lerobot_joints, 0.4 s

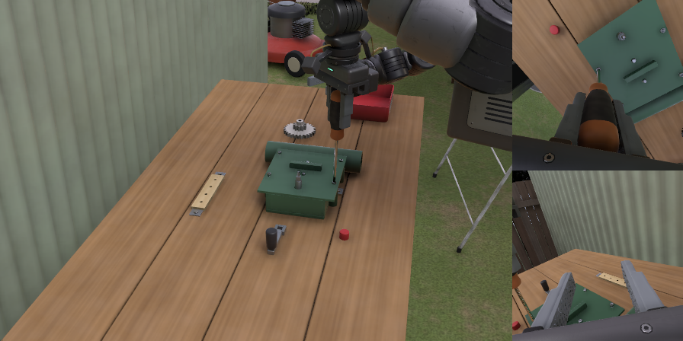R joints 50 55 -91 110 17 15 -125, 499 -125 192, 40 92 0, 92 -40 0, 54. L joints 109 2 -110 121 -62 7 90, 381 28 199, -1 -2 -100, 89 -46 0, 29. Torso joints 803. Base. Camera -101 1060 721, 48 -73 -49, -84 -54 -1
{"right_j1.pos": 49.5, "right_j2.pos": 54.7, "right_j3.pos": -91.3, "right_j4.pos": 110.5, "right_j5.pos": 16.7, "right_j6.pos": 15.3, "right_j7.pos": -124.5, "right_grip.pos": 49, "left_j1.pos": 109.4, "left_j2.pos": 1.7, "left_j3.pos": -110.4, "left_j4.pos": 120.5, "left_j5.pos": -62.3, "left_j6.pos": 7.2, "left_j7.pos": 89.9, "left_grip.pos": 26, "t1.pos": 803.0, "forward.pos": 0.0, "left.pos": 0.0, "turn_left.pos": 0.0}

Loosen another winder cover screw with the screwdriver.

{"right_j1.pos": 49.5, "right_j2.pos": 54.7, "right_j3.pos": -91.3, "right_j4.pos": 110.4, "right_j5.pos": 16.7, "right_j6.pos": 15.4, "right_j7.pos": -124.5, "right_grip.pos": 49, "left_j1.pos": 108.2, "left_j2.pos": 2.0, "left_j3.pos": -108.9, "left_j4.pos": 121.6, "left_j5.pos": -64.3, "left_j6.pos": 4.4, "left_j7.pos": 143.1, "left_grip.pos": 0, "t1.pos": 803.1, "forward.pos": 0.0, "left.pos": 0.0, "turn_left.pos": 0.0}
